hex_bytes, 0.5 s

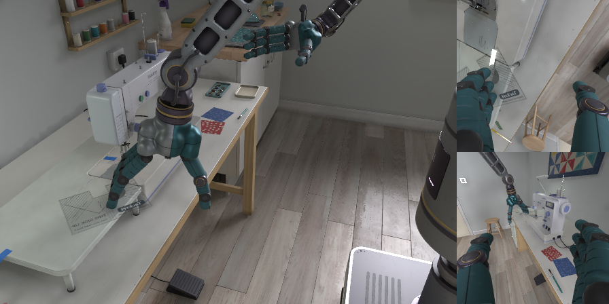R 164 463 1405, -68 12 -72, -73 -2 69, 202, tips 0 -119 232, 37 116 235, 0 116 235, -37 116 235. L -179 644 809, -22 97 -2, 97 22 9, 202, tips 0 120 232, 37 -116 235, 0 -115 235, -37 -115 236. Camera 1472, 0 53 85, 100 0 0

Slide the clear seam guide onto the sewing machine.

8017FE7FC8018008000008008008008008008008008008008008008006796BF7DF8038BDB620008008008008007EF7FA8007E87F78007E07EF
